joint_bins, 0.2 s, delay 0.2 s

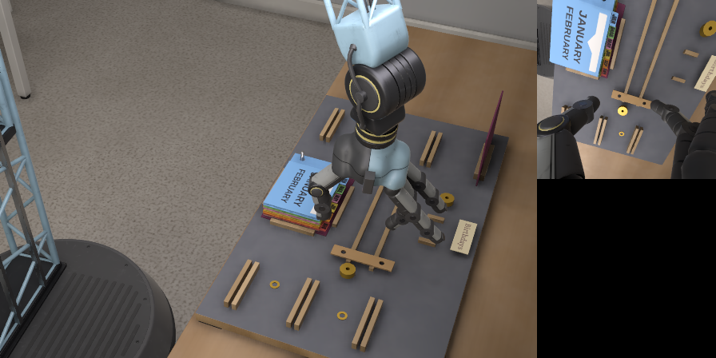R joints -1 72 -12 85 30 31 -38, 748 -77 111, -7 7 -100, 99 13 -6, 87, tips 0 -58 176, 30 124 157, 0 52 178, -30 121 160. Torso joints 852. Camera 867 -978 1002, -21 71 -67, 96 28 -1

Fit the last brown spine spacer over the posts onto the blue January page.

126 133 125 125 134 121 140 140 128 129 128 128 131 126 128 132 128 128 130 127 128
